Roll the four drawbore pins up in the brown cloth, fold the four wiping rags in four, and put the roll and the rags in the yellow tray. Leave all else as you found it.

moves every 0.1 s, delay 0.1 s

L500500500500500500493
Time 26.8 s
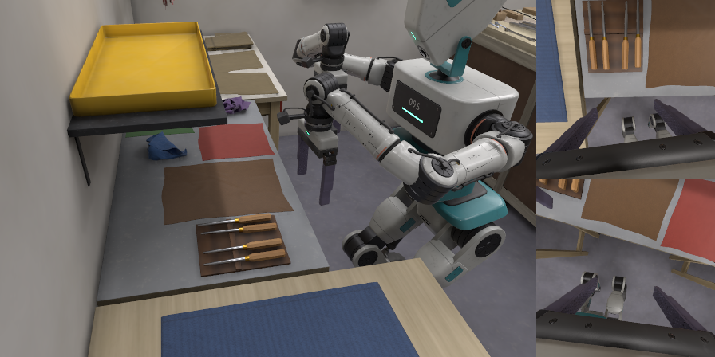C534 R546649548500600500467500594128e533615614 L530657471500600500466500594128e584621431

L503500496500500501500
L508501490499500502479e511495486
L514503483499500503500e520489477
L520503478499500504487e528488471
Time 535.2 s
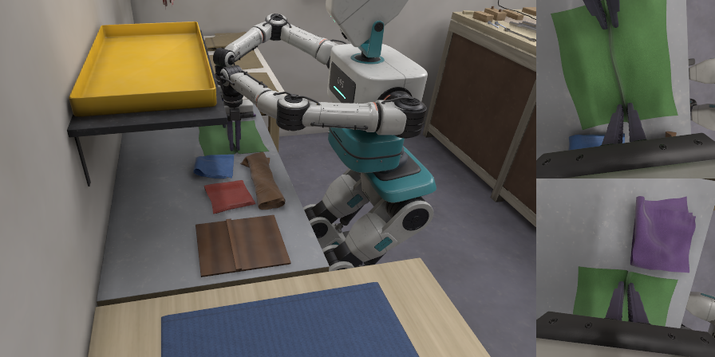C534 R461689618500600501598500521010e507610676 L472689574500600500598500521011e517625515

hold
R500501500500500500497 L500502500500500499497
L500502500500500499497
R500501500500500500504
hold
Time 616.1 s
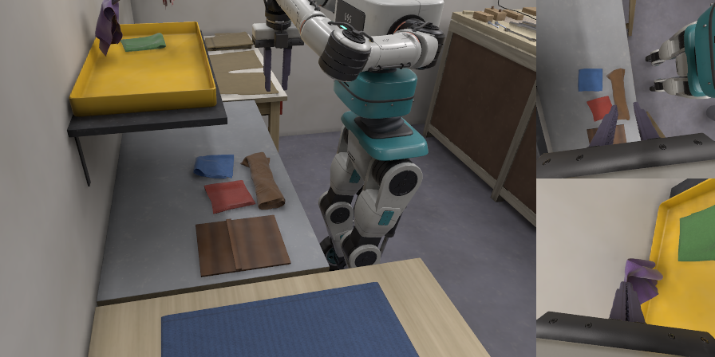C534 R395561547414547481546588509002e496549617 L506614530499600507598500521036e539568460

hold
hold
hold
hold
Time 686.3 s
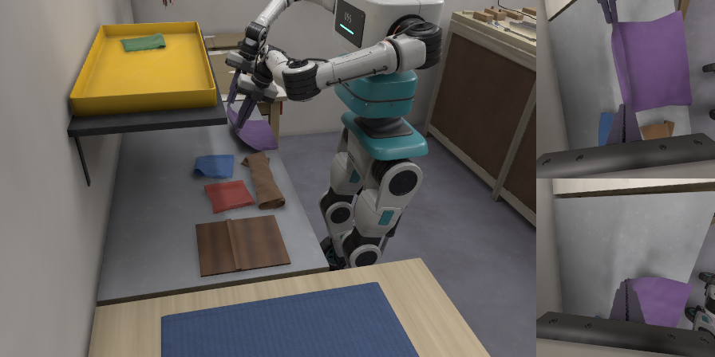C534 R463667622463590478589541519002e526577696 L474667573458590505589541519002e521596497

R478514495499500504500e485502489 L479515495499500504500e500503503
R478514496499500504500e485501489 L479514496499500505500
R479514496499500505500 L479515496500500504500
R480514496499500505500 L479515495500500504500
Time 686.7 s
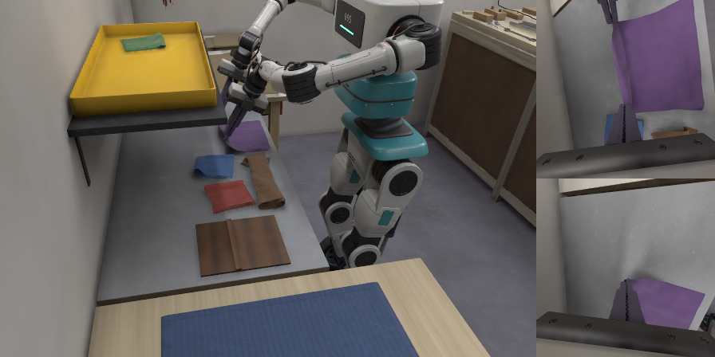C534 R455672620459588477587545519002e519578691 L466672571453588504587546519002e521598499

R480515495499500504500 L480515495499500504500
R479515495499500503500 L480515496499500504500
R480516496499500503500 L480515496500500503500
R481515497500500503500 L481515496500500503500
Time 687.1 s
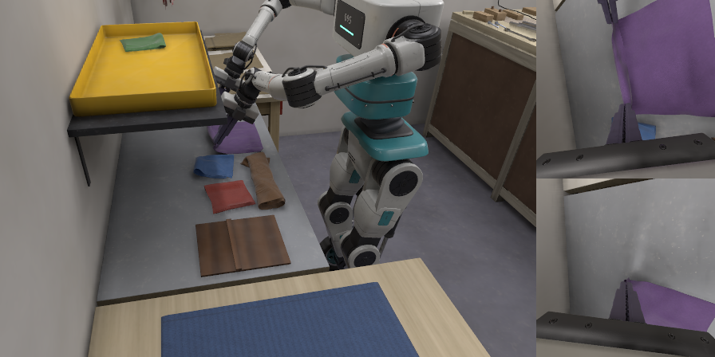C534 R446679618454585476584551518002e513582686 L457679569448585503584551519002e522602501

R485512497500500503500 L486513497
R490508498 L490508498499500502500
R495504500 L495504499
L499501500500500501500
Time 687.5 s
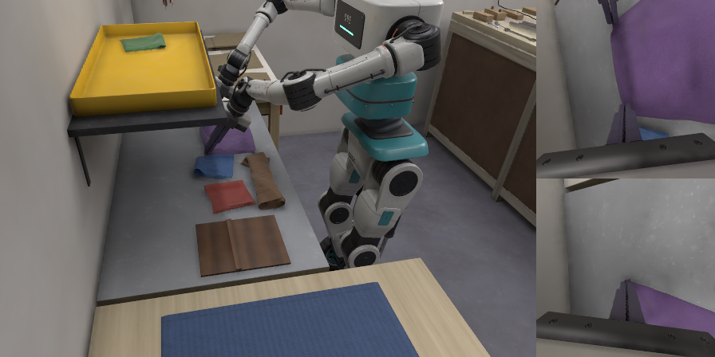C534 R438685617451583475582554518002e510585681 L449685567445583502582554518002e523605504

R500500500 L500500500
hold
R500499500
R501496500500500499500 L501496500500500499500
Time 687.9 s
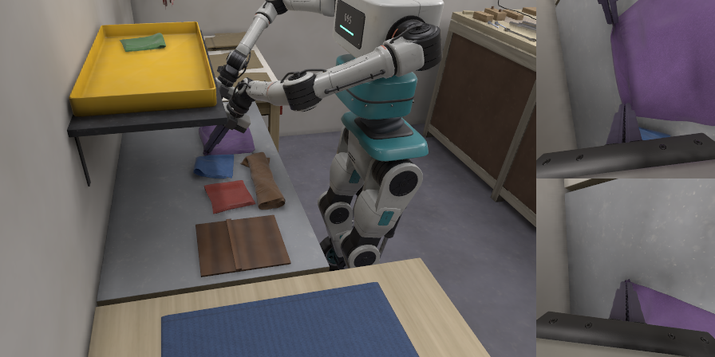C534 R438686617450583475582554518002e509586681 L448686567444583503582554518002e523605504

R502491501500500498500 L503491500501500498500
R505487502501500497500 L504486501501500496500e497488497
R507484502501500495500 L506484501501500495500
R509483502501500494500 L509483503501500494500
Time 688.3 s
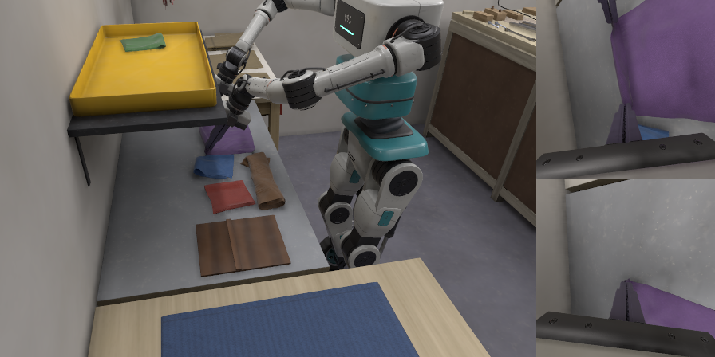C534 R439682617453585476584552518002e510583682 L450682567447585503584552519002e522603503

R511484502502500493500e505492506 L510484502501500493500
R513484502502500492500e505495506 L512483502501500492500
R515485503502500492500e504493505 L515484503502500492500
R517488503502500492500 L516488504502500492500
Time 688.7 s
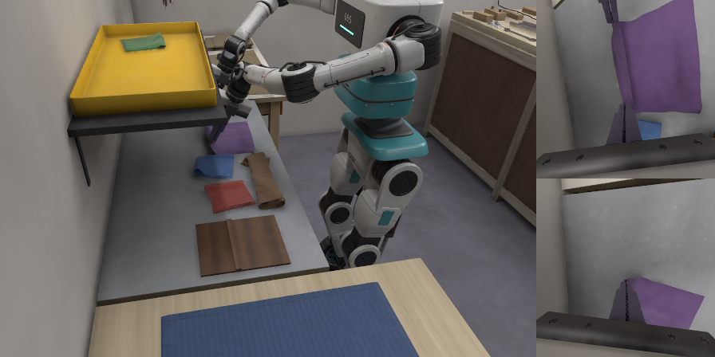C534 R444675618462590478588543519002e512579684 L454675568456590505588542519002e521598501

R517492503502500492500 L517493504502500492500
R517497504502500491500 L516497503502500491500
R516500504502500490500 L516499503502500490500
R516502504502500489500 L516502504502500489500
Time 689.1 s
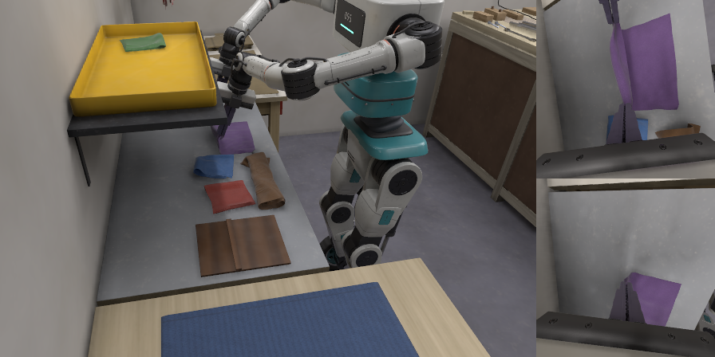C534 R451671620473594481593531520002e513576686 L461671570467594508593531521002e521596500

R517503503502500489500 L516503504502500489500
R517503504502500490500 L517503504502500490500
R516503503502500490500 L517503504502500490500
R516503503503500489500 L516504503502500490500
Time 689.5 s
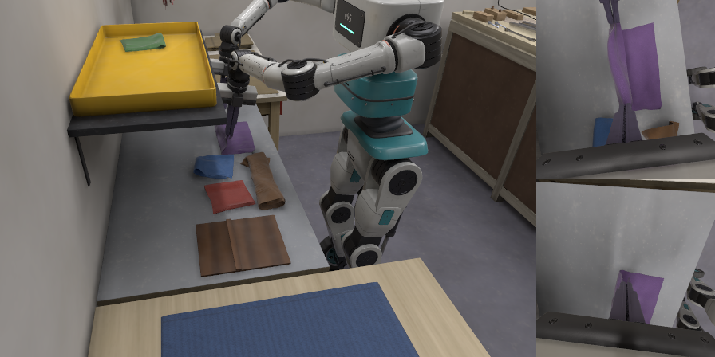C534 R458672622488598483597515521002e512576684 L468672572482598511597515521002e521597501

R516504503503500489500 L515504503502500489500
R515506503502500490500 L515506503502500489500
R515508504502500490500 L515507503502500490500
R515509504502500490500 L514508503502500490500
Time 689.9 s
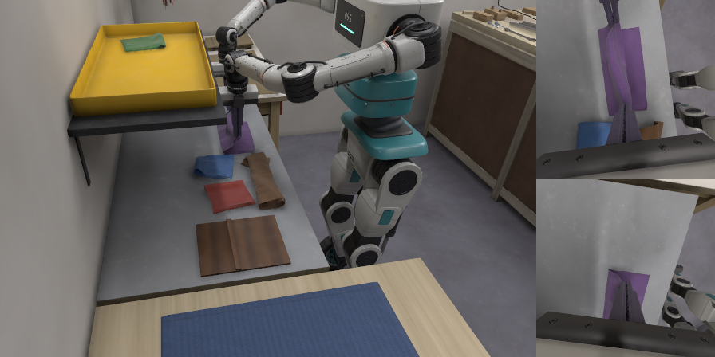C534 R465674623504599487598499521002e510576682 L475674573498599514598499521002e521599503

R514510503502500490500e492501491 L514509503502500490500e501505505
R511508502502500492500 L511509503502500492500
R507505502502500495500 L507506502501500495500
R504503501501500497500
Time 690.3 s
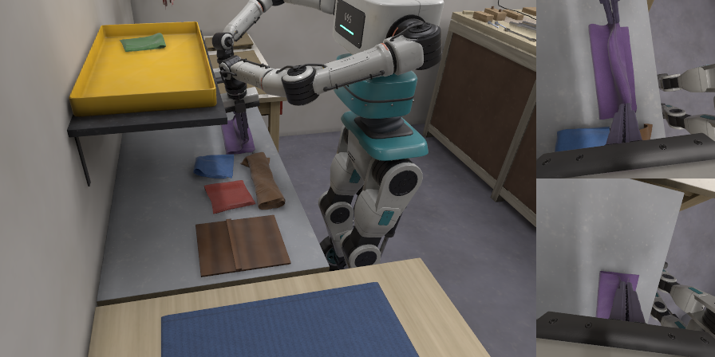C534 R471678624517598490597485521002e507577678 L481678574512598517597485521002e521602506

hold
L500500499
hold
hold
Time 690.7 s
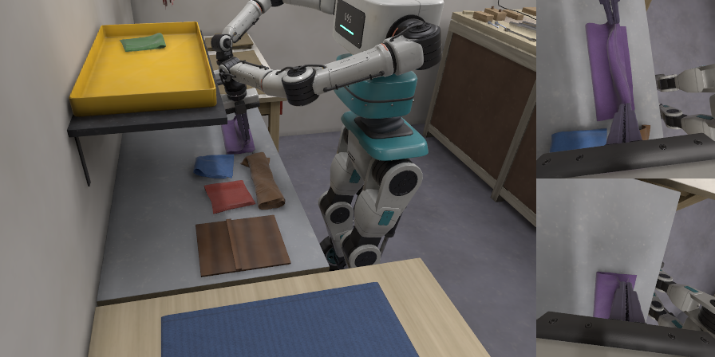C534 R472678624520597491596482521002e506578678 L482678575514598517596483521002e522602506

hold
R498497500499500503500 L498498500500500502500
R495494499499500506500 L495495499499500505500
R493492498498500509500 L492491498498500509500
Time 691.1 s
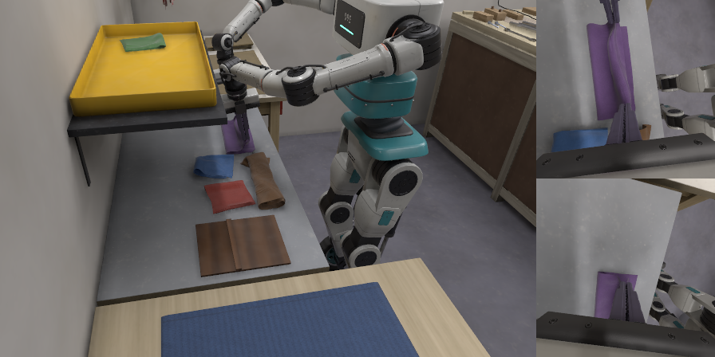C534 R471678624517598490597485521002e507577678 L481678574511598517597485521002e522602506

R491490498498500510500 L490490498498500511500
R489489498497500511500 L489490498498500511500
R489489497497500511500 L488489497498500511500
R488489497497500511500 L487489497497500511500
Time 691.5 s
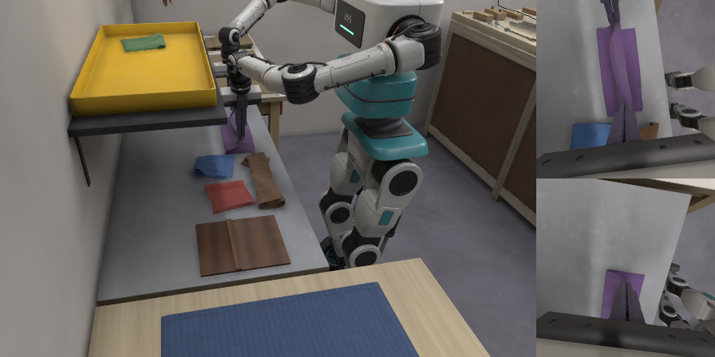C534 R467673623502599486598501521002e511576683 L477673573495599514598502522002e521599502

R488489497498500511500 L487489497497500511500
R488489498498500511500 L487489498498500510500
R487489497498500510500 L487489497498500510500
R486490497498500509500 L486490497498500510500
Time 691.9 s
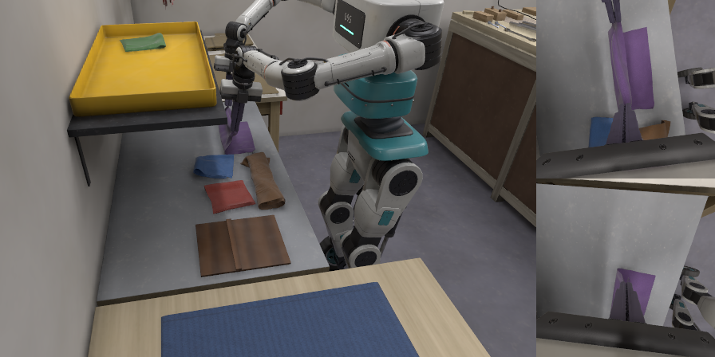C534 R463669622487598483596516521002e515575688 L472669572481598511596516521002e521596500

R486492497498500509500 L486492497498500509500
R486496497498500508500 L485496497498500507500
R486500497498500507500 L484499496499500506500
R486502498499500506500 L484502496499500506500
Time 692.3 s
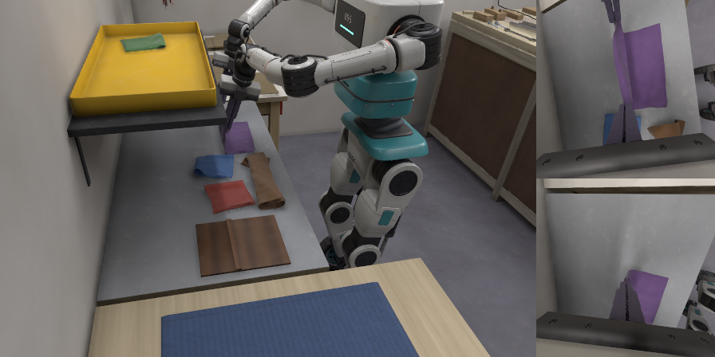C534 R457665621474595480593529520002e517575689 L466666571469595508593529521002e520594499

R487503498499500505500 L487503496499500505500
R493503498 L493504499
R501505500500500499500 L500505501500500500500
R508506502501500497500 L508506502500500497500e500499501
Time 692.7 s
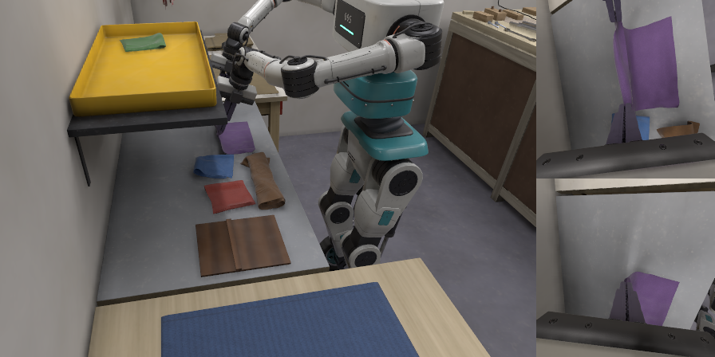C534 R452667620468593479591536519002e516576689 L460667570463593507591535520002e520594499

R513508503501500495500 L513507503501500495500
R514509503502500494500 L514509503502500494500
R513510503502500493500 L514511502502500493500
R512511503502500492500e494497494 L513511502501500492500
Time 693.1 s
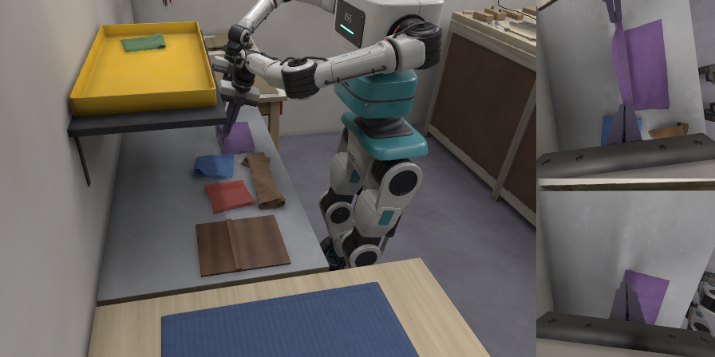C534 R456670621474595481593529520002e516576688 L465670571469595508593529521002e520595499

R512512503502500491500 L512511503501500491500
R512511502502500491500 L512511504502500491500
R512511502502500491500 L511511503502500491500
R511511502502500491500 L511511502502500491500
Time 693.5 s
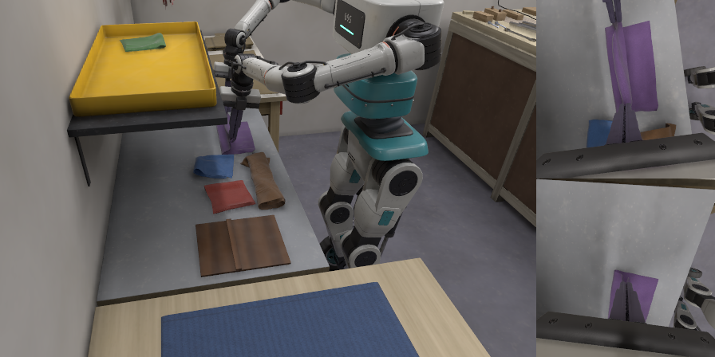C534 R462676622488598484597515521002e513576686 L471675572483598511597515521002e521598501

R510510502502500490500 L511511502502500490500
R510510502502500491500 L510510502502500491500
R509510502502500492500 L509509502502500492500
R509510503502500493500 L509510502502500493500
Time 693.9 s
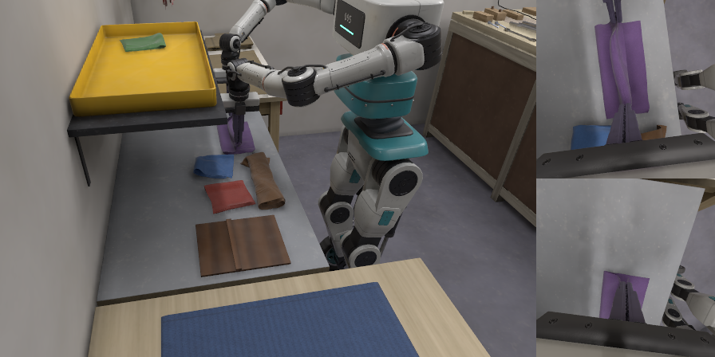C534 R467680623502599487598501521002e510577682 L475680573496599514598501521002e522602503

R508509502501500493500 L508509502502500494500
R507509501501500494500 L507509502501500495500
R506509501501500496500 L507509501501500496500
R506509502501500497500 L506508501501500496500
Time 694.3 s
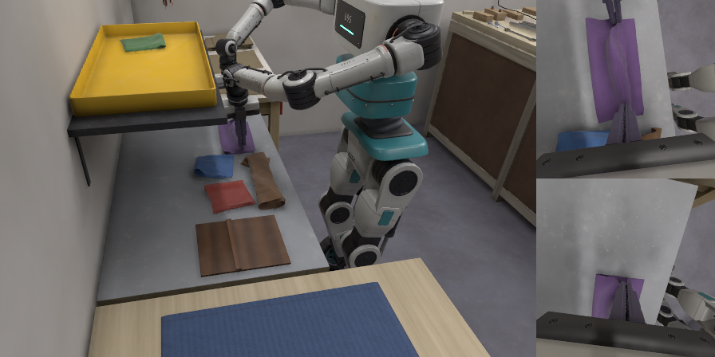C534 R470684624512599489597491521002e507579679 L479684574505599516597492521002e522605506

R506508502501500498500 L505508501
R505506501 L504506501500500498500
R503504501500500499500 L503504500
L501503500
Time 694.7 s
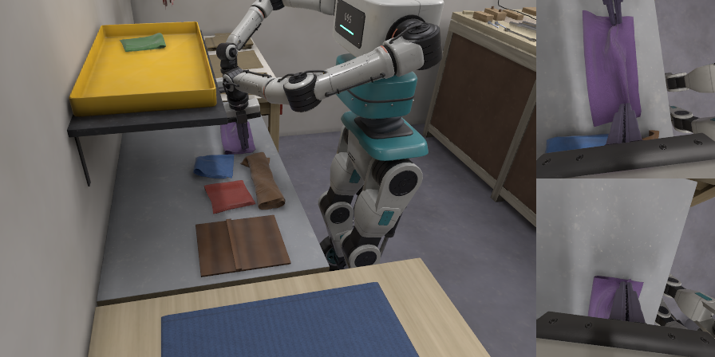C534 R472687624514598490597488521002e506581678 L481687574508598517597488521002e523607507

hold
L500502499
hold
hold
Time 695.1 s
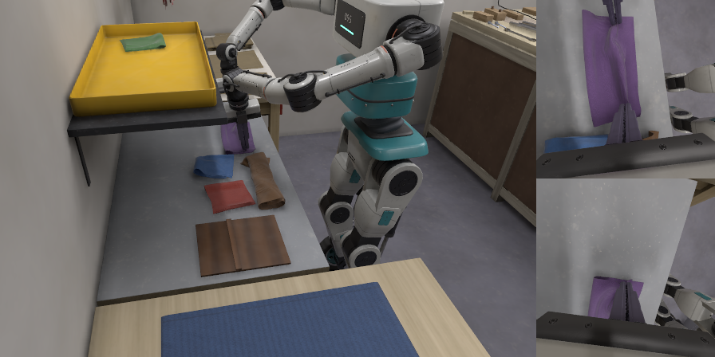C534 R473687625515598489597488521002e506581678 L481687574509598517597488521002e523607507

hold
R499498500500500499500 L499499499
R498495499 L498496499500500499500
R497492499500500499500 L497493498
R497490499501500499500 L497490499500500499500
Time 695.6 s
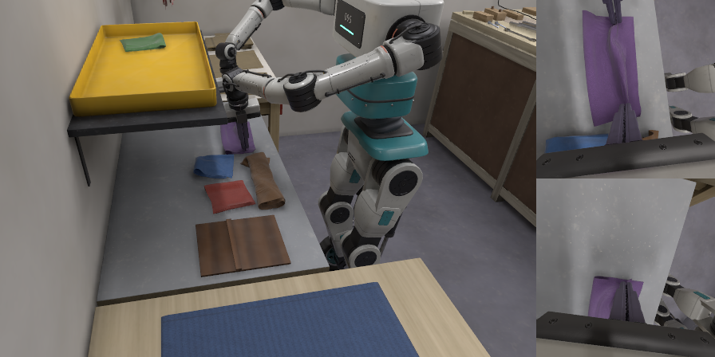C534 R472687625515598489597487521002e506581678 L481687574509598517597487521002e523606507

R498490500501500498500 L498490500500500498500
R498492500 L499491500
R499494499 L499493500500500499500
R499495499500500499500 L499495500
